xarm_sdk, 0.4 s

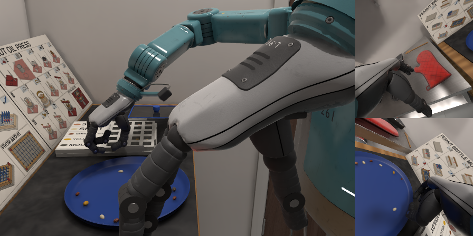R 533 -249 62, 4 1 -100, 95 32 4, 4, tips 18 33 106, 18 61 108, 7 44 74. L 446 244 237, 0 0 -100, -100 0 0, 96, tips 15 12 123, 21 -106 124, 4 -106 125. Base. Camera 517 422 391, -20 -92 -35, -98 21 0
right.set_servo_cartesian([533.2, -249.3, 61.8, 177.6, 0.2, 108.6])
right.set_gripper_position(40)
right.move_thumb(17.5, 32.9, 106.3)
right.move_index(18.2, 60.9, 108.1)
right.move_middle(6.6, 43.9, 73.7)
left.set_servo_cartesian([446.0, 243.5, 237.0, -180.0, 0.0, -89.9])
left.set_gripper_position(850)
left.move_thumb(15.2, 12.0, 123.1)
left.move_index(21.2, -105.7, 124.2)
left.move_middle(4.1, -106.2, 125.3)
base.move(0.0, 0.0, 0.0)

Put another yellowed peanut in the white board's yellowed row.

right.set_servo_cartesian([558.6, -181.2, 59.3, 177.0, 0.0, 74.3])
right.move_thumb(17.7, 32.5, 106.4)
right.move_index(18.1, 60.3, 108.1)
right.move_middle(6.6, 44.0, 73.7)
left.set_servo_cartesian([446.0, 243.7, 236.8, -180.0, -0.1, -90.0])
base.move(-0.2, -0.1, 0.0)
